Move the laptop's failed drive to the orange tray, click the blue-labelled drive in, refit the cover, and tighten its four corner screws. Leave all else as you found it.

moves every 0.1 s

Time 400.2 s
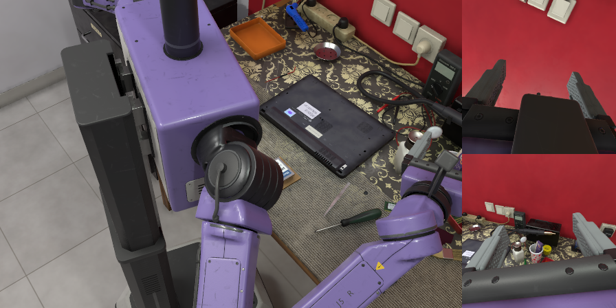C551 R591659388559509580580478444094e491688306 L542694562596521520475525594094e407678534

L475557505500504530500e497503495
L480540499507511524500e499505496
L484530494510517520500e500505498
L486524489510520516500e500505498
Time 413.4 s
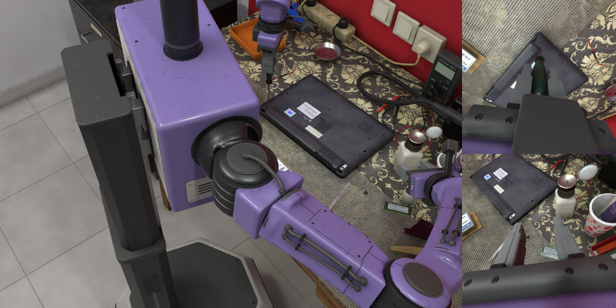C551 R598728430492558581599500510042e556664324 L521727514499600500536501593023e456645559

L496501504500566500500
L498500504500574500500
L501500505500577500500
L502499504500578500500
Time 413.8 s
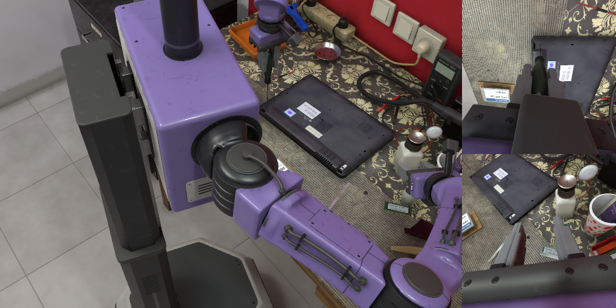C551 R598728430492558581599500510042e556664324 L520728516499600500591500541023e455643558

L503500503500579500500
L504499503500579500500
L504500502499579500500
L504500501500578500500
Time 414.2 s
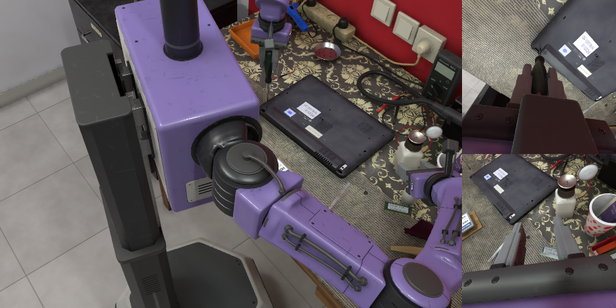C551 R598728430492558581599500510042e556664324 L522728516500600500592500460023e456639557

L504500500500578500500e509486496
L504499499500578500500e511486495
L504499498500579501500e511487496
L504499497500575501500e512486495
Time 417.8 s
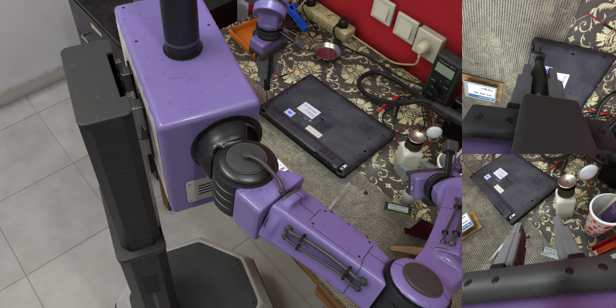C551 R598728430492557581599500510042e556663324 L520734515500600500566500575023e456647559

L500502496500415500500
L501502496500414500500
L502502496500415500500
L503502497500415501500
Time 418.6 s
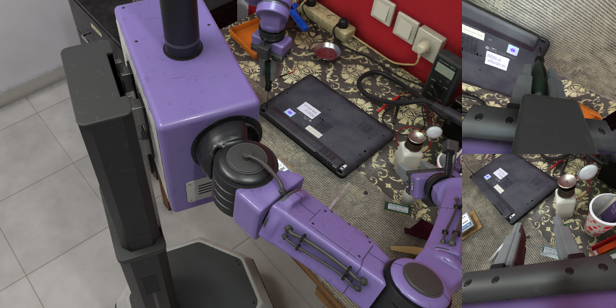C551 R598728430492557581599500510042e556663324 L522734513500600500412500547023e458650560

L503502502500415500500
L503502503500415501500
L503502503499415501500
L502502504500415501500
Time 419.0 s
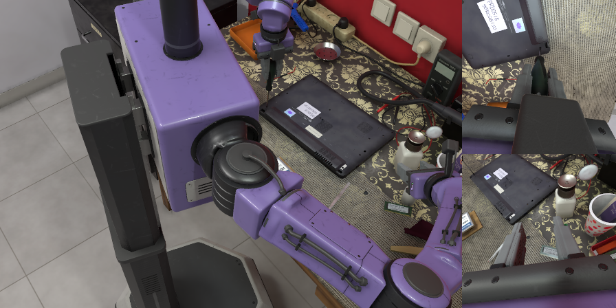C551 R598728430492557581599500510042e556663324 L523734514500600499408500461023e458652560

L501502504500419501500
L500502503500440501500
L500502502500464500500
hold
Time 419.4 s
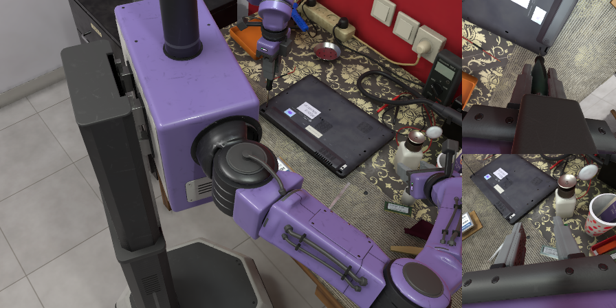C551 R598728430492557581599500510042e556663324 L523734515500600500447500415023e457653560

hold
hold
L499502500499499500500
hold
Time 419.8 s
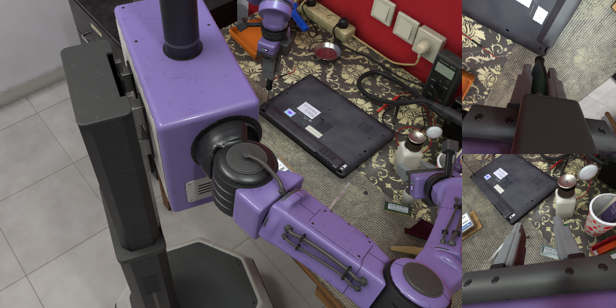C551 R598728430492557581599500510042e556663324 L523734515500600500450500414023e457653560

hold
L499499500
L500497500500504500500
L499497499500524500500
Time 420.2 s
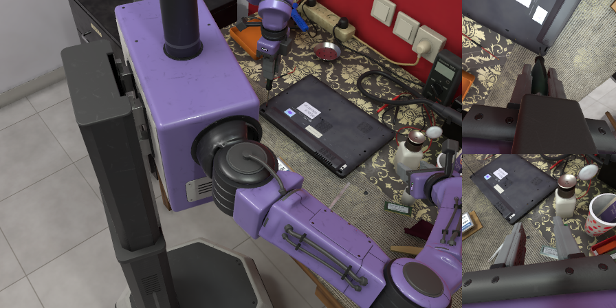C551 R598728430492558581599500510042e556663324 L523733515500600499448499414023e457653560

L499497497500549500500
L498498496500569500500
L498499496500579500500
L497500497500582500500
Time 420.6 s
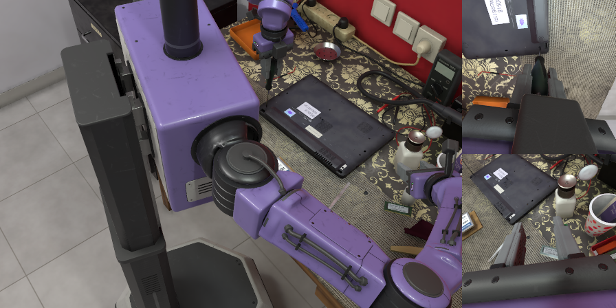C551 R598728430492557581599500510042e556663324 L523733514500600499406499467023e457652560

L497500498500583499500
L496500499500584499500
L495499499500584499500e496500499
L495499500500584499500
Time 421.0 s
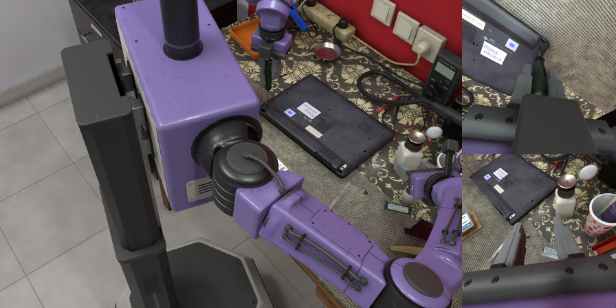C551 R598728430492557581599500510042e556663324 L521733513500600499415500553023e457650560

L496499501500584500500
L496500502500584500500
L497500503500584500500
L497500503500584499500
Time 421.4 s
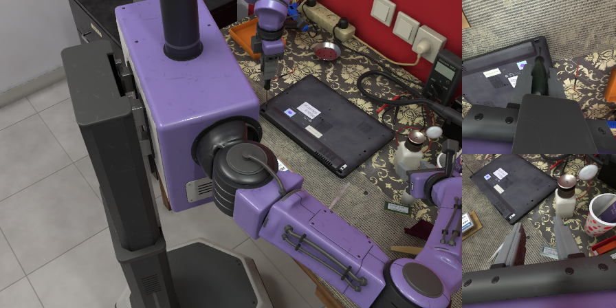C551 R598728430492558581599500510042e556664324 L520733514500600499477501597023e456650559

L498500504500584499500
L499500504500585499500
L500500504500585500500
L502500504500585500500
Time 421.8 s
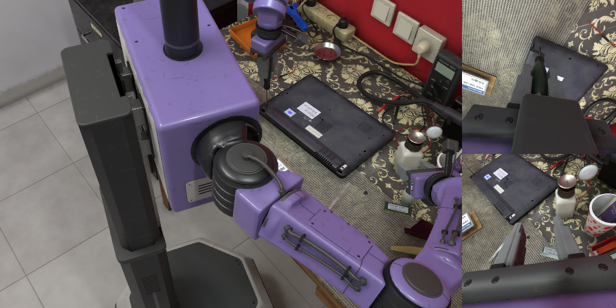C551 R598728430492558581599500510042e556664324 L520733515500600499562500579023e455648559

L502500504500584500500
L503500503500584500500e505491499
L503499503500584499500
L504499502499584499500
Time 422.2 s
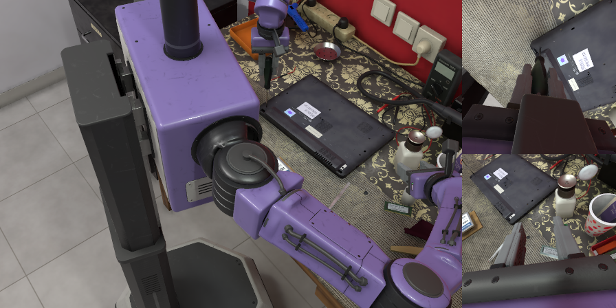C551 R598728430492557581599500510042e556664324 L521733516500600500600500501023e456645559

L504499501499584500500
L505500500500584500500
L504500499500584500500
L504500498500584499500
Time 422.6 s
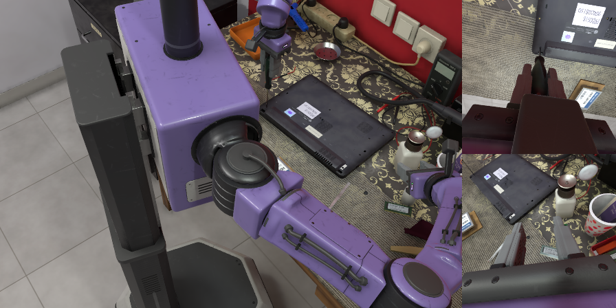C551 R598728430492558581599500510042e556663324 L522733516499600499555500416023e460640558

L503499497500580499500
L502499498500560499500
hold
hold
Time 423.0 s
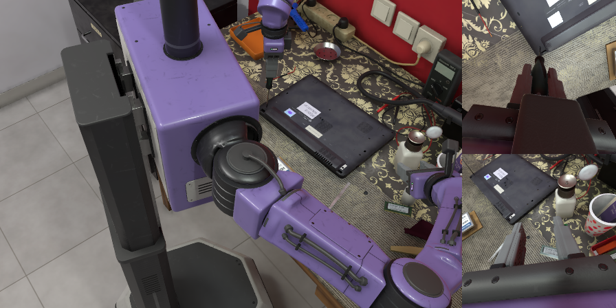C551 R598728430492558581599500510042e556663324 L523733516500600499496499400023e463635556

L500500500500505500500
hold
L500500500500501500500
hold
hold
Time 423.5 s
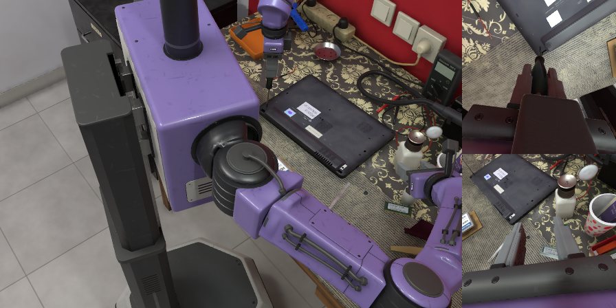C551 R598728430492558581599500510042e556663324 L523733516500600499493499400023e463635556

L500502500
L499504500500496500500
L499504501500475500500
L498503502500451500500
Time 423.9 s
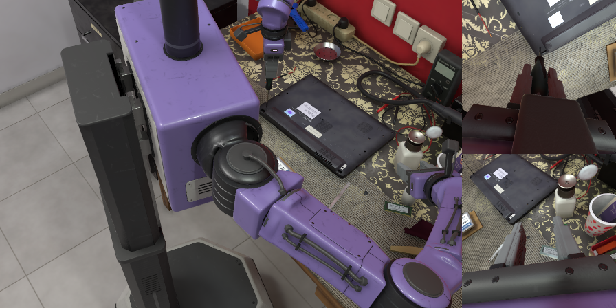C551 R598728430492557581599500510042e556663324 L523733516500600499505499400023e463635556

L497502502500431500500e488517506
L496502502500421500500
L496502502500417500500
L496502501499416500500
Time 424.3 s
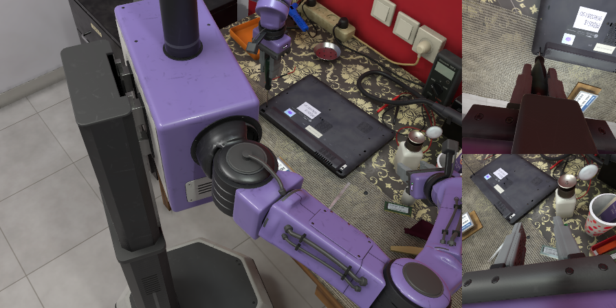C551 R598728430492557581599500510042e556663324 L522733516500600500568500427023e460640558

L496502500499415501500
L496502499500415501500
L496502498500415500500
L496502498500415500500
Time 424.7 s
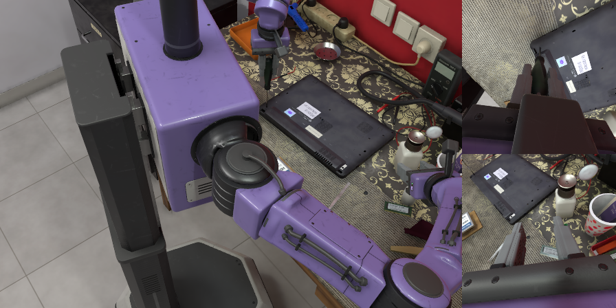C551 R598728430492557581599500510042e556663324 L521733516500600500598500518023e457645559

L497502497500415500500
L498502497500415500500
L499502496500415501500
L500502496500415501500
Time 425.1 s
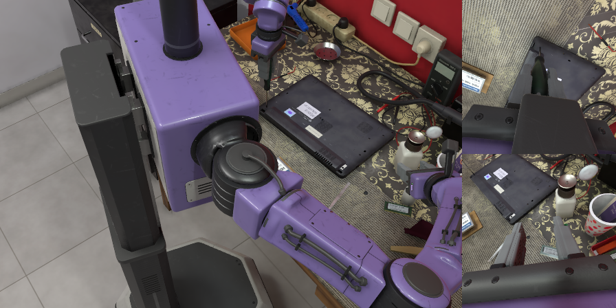C551 R598728430492557581599500510042e556663324 L520733515500600500557500582023e456648559

L501502496500415501500
L502502497500415500500
L502502497500415500500
L503502498500415500500
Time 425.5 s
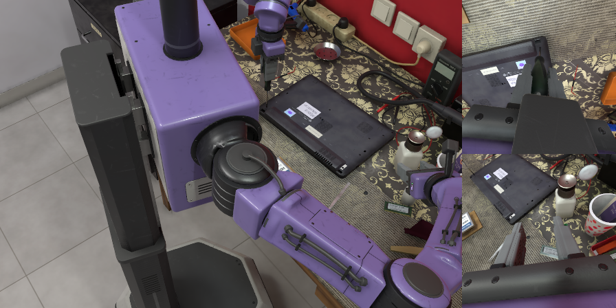C551 R598728430492557581599500510042e556663324 L521733514500600500471500596023e456650560

L504502499500415501500
L504502500500415501500
L504502501500415501500
L504503502500415501500
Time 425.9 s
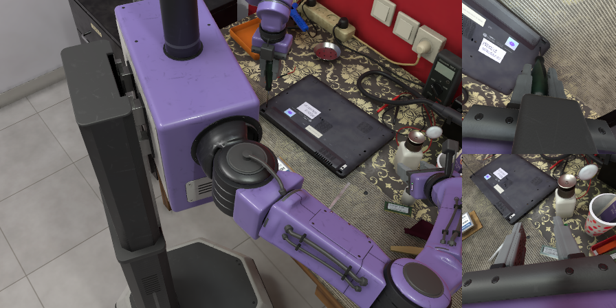C551 R598728430492557581599500510042e556663324 L522733513500600499404500526023e458651560

L503503503500415501500
L503503503500415501500
L502503504500415501500
L501503504500419501500
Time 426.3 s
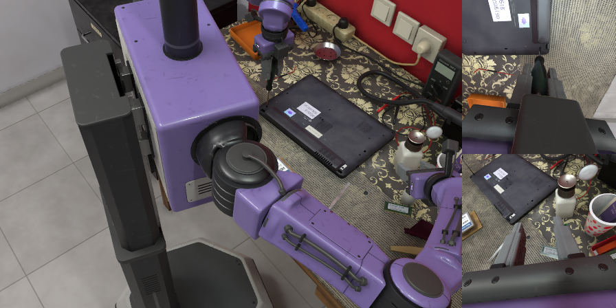C551 R598728430492557581599500510042e556663324 L523733514500600499413499451023e458652560

L500503503500440500500
L500503502500464500500
hold
hold
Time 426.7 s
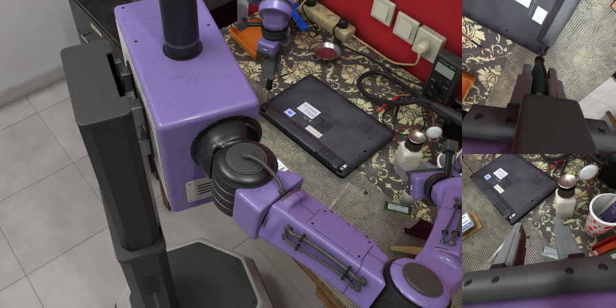C551 R598728430492557581599500510042e556663324 L523733515500600500449500414023e457653560

hold
hold
hold
hold
hold
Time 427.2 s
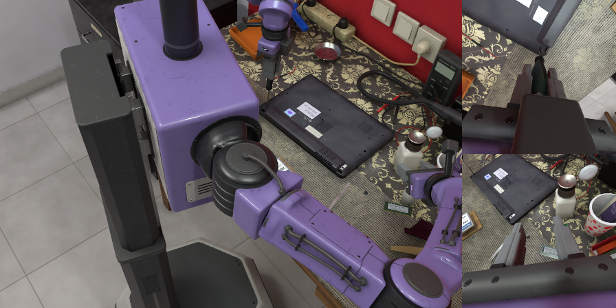C551 R598728430492557581599500510042e556663324 L523733515500600499450499413023e457653560

hold
hold
hold
hold
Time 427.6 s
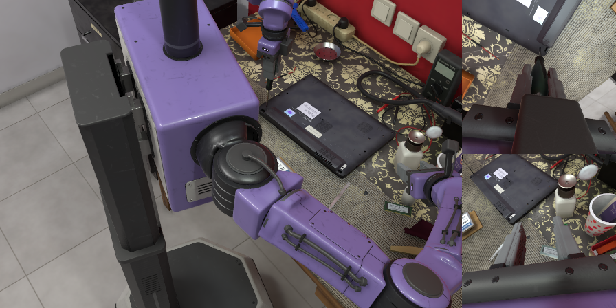C551 R598728430492557581599500510042e556663324 L523733515500600499450499413023e457653560

hold
hold
L499500500
L499497500500504500500
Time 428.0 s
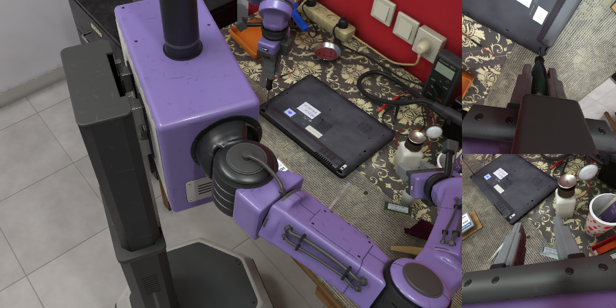C551 R598728430492557581599500510042e556663324 L523733515500600499450499413023e457653560

L499497499500525500500
L499497498500549500500
L499498497500569500500e502498500
L498499496500579500500
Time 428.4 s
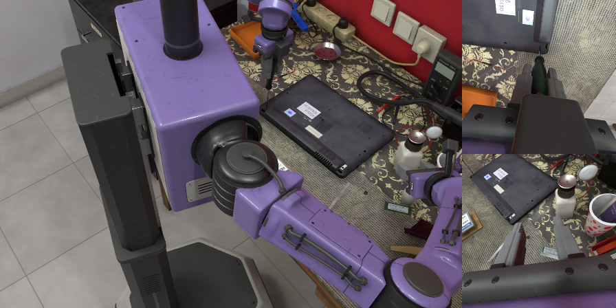C551 R598728430492558581599500510042e556663324 L523733514500600499415499447023e457653560

L497499497500582500500
L496500497500583500500
L496500498500584499500
L496500499499584499500
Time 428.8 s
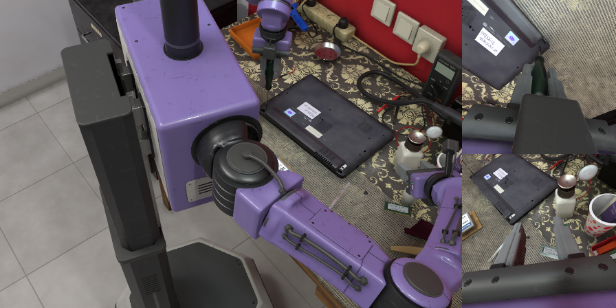C551 R598728430492558581599500510042e556663324 L522733513500600500405500532023e457652560

L496500500499584500500
L496499502500584500500
L496500502500584500500
L497500503500584499500
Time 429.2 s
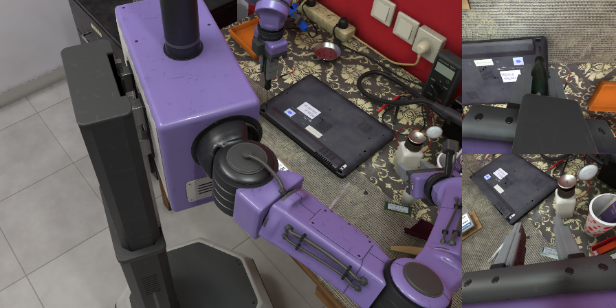C551 R598728430492558581599500510042e556663324 L521733514499600500466500594023e456650560

L497500503500584499500
L498499504500585499500
L499499504500585500500
L500500504500585500500e500497499
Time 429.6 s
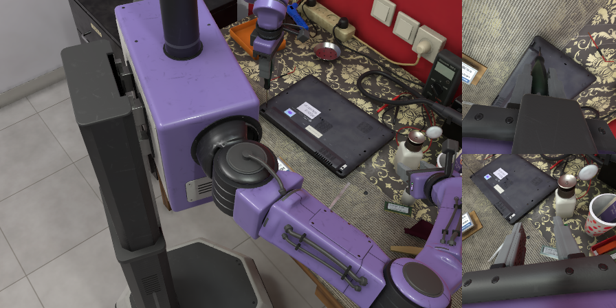C551 R598728430492558581599500510042e556663324 L520733515500600500552500585023e455649559

L501500504500584500500e501495499
L502500504500584500500e502494499
L503500503500584500500
L504500503500584500500
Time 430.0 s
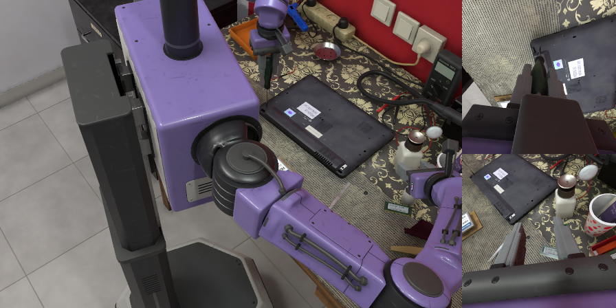C551 R598728430492558581599500510042e556663324 L521733516500600500599500512023e455647559

L504500502499584500500
L504500501499584500500
L504499500499584500500
L504499499500585499500
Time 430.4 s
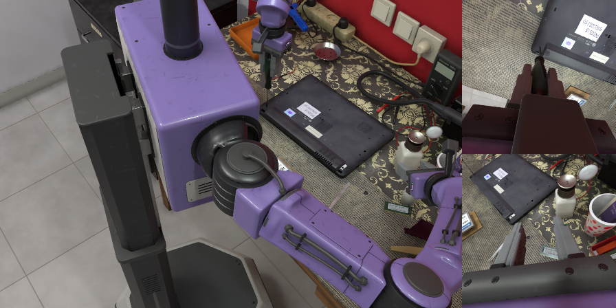C551 R598728430492558581599500510042e556663324 L522733516500600499572500430023e458643558

L504499498500585499500e511484496
L503500497500580499500
L502500498500559500500
L501500499500535500500
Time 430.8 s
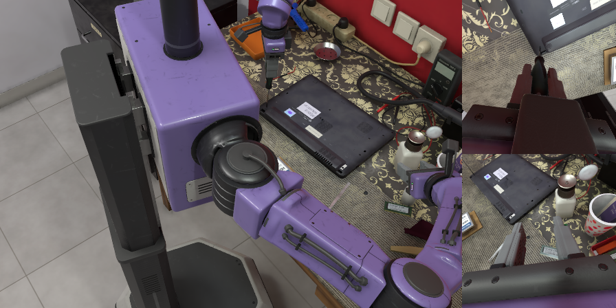C551 R598728430492558581599500510042e556663324 L523733516500600499502499400023e461638557

hold
hold
hold
hold
L500502499
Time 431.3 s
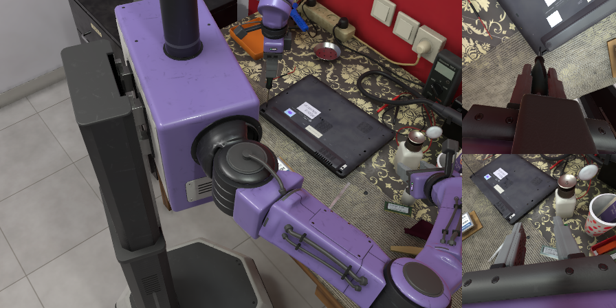C551 R598728430492558581599500510042e556663324 L523733516500600499494499400023e462637557

L500503500500496500500
L499504501500476500500
L498502502500451500500
L497502502500431500500
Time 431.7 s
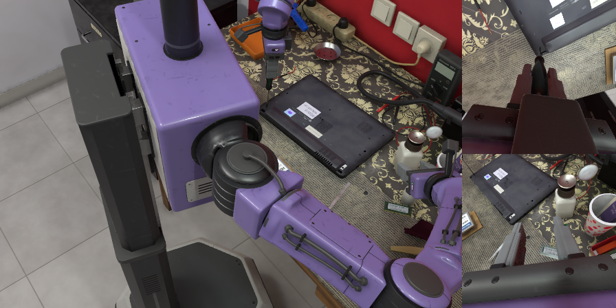C551 R598728430492557581599500510042e556663324 L523733516500600499512499401023e462638557

L496502502500421500500
L496502502500417500500
L496502501500416500500e486521505
L496502500500415500500e488520504
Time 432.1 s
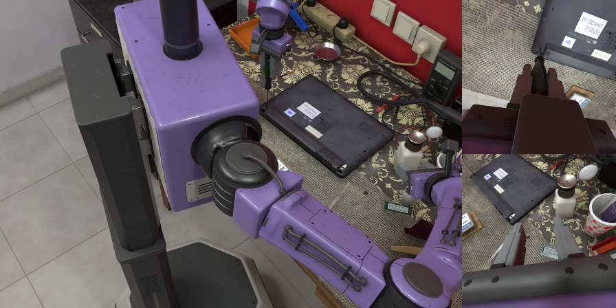C551 R598728430492557581599500510042e556663324 L522733516500600500582500443023e458643558

L496502500500415500500
L496502499499415500500
L496502498500415500500
L497502497500415500500
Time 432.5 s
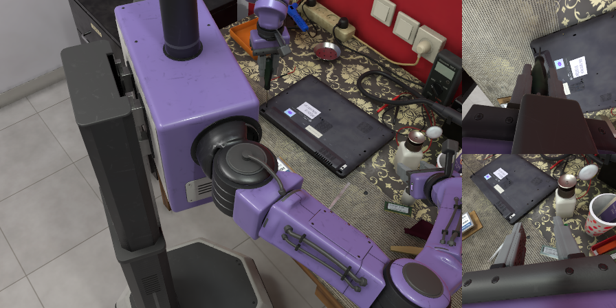C551 R598728430492557581599500510042e556664324 L521733516500600500598500518023e455648559

L498502496500415500500
L499502496500415500500
L500502496500415500500
L501502497500415500500
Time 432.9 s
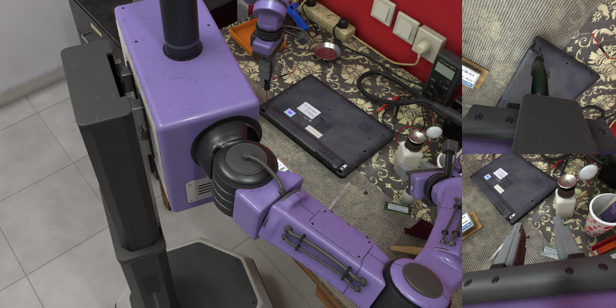C551 R598728430492557581599500510042e556664324 L520733514500600500537500593023e455650559

L502502497500415500500
L503502497500415500500
L504502498500415501500
L504502499500415501500
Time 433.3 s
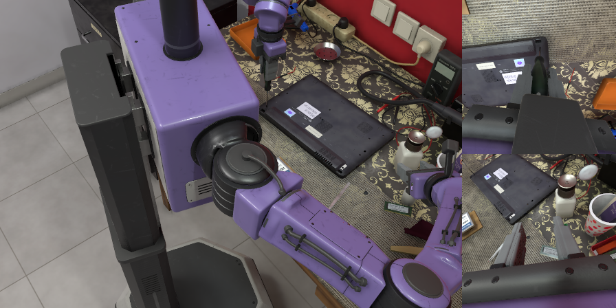C551 R598728430492557581599500510042e556664324 L521733513500600500451500587023e456651560

L504502500500415501500
L504502501500415500500
L504502502500414501500
L503502502500414501500
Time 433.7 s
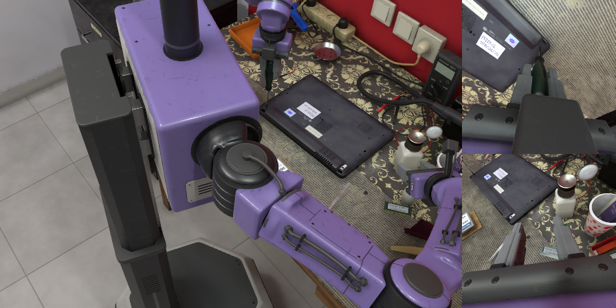C551 R598728430492557581599500510042e556664324 L522733513500600499401500516023e457652560

L503502503500415501500
L502502504501415501500
L501502504500419501500
L501503503500440501500
